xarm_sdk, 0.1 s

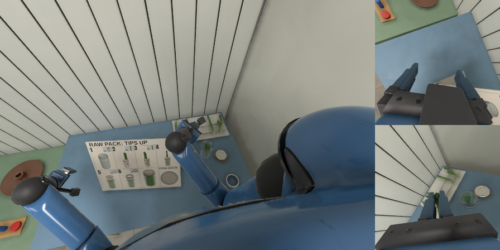R 453 -230 274, 54 -61 -59, -84 -46 -29, 13. L 471 390 188, 45 20 -87, 64 -75 16, 94. Base. Camera 97 -29 830, 54 -24 -80, -41 -91 0
right.set_servo_cartesian([453.1, -229.6, 273.8, -153.7, -49.1, -81.8])
right.set_gripper_position(118)
left.set_servo_cartesian([471.2, 390.4, 187.6, 169.5, -28.0, 45.6])
left.set_gripper_position(850)
base.move(0.0, 0.0, 0.0)

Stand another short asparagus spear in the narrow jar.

right.set_servo_cartesian([424.5, -206.5, 262.9, -162.4, -59.4, -66.1])
right.set_gripper_position(84)
left.set_servo_cartesian([471.6, 389.9, 187.7, 169.5, -28.0, 45.6])
base.move(0.2, -0.1, 0.0)
